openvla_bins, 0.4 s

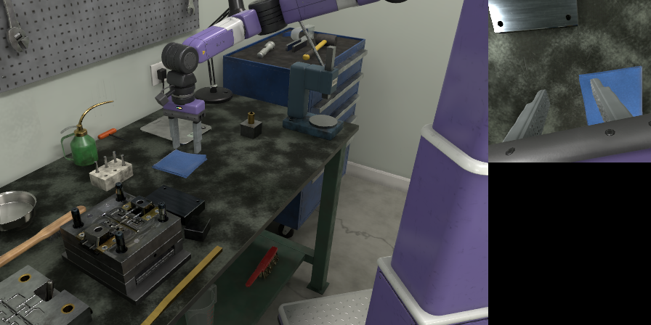R -167 -49 1286, 0 87 50, -92 -20 35, 60. Camera 734, 1 -86 -51

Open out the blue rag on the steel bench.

110 127 159 128 134 132 139
